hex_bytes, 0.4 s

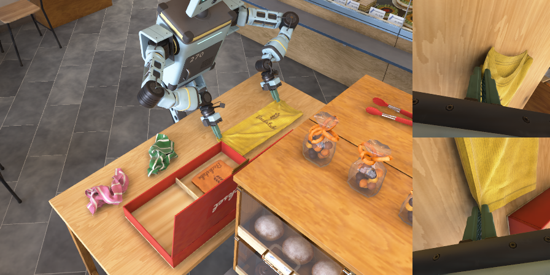R 35 1412 1477, 38 82 -42, 56 -57 -60, 4. L 365 1411 1760, 38 83 -42, 57 -56 -60, 4. Base. Camera 1433, -1 69 72, 100 2 0

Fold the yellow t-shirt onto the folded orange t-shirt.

8018077F58137EF7F4D9580780F7F58057F0817D87800800800
